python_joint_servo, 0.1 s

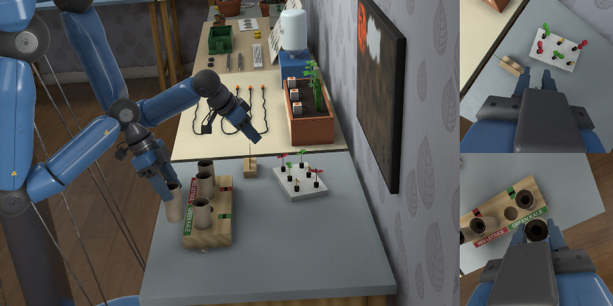R joints -28 -23 143 -17 -101 39, 333 -156 147, 39 -12 -91, -30 -96 0, 45. L joints -24 9 110 -25 -95 41, 543 108 157, 50 23 -84, 41 -91 -1, 28. Torso joints 711. Base. Camera 561 -1430 880, -5 89 -45, 100 1 -9
right.servo_j([-0.482, -0.404, 2.487, -0.300, -1.763, 0.678])
right.gripper.move(0.045)
left.servo_j([-0.425, 0.150, 1.926, -0.432, -1.663, 0.719])
left.gripper.move(0.028)
torso.move(0.711)
base.move(0.000, 0.000, 0.000)

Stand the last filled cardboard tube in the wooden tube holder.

right.servo_j([-0.523, -0.289, 2.406, -0.264, -1.769, 0.578])
right.gripper.move(0.042)
left.servo_j([-0.362, 0.251, 1.723, -0.443, -1.600, 0.813])
